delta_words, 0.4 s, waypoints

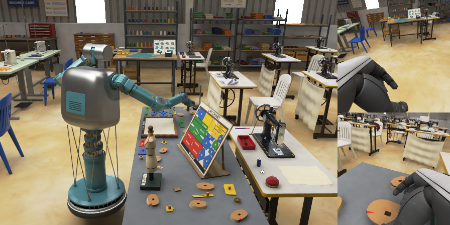R 216 820 2409, 0 82 58, 100 -1 3, 46, tips 15 5 125, 15 88 125, 6 43 74. L -640 572 2746, 52 82 23, 36 3 -93, 18, tips 15 -24 124, 15 -70 125, 7 -43 74. Base. Camera 854, 0 33 94, 100 -1 0

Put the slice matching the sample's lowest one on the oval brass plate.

R down 19 away 2 tipaway 0 close 1t500500500i500500500m500500500 L right 0i500500500m500500500 B500500500
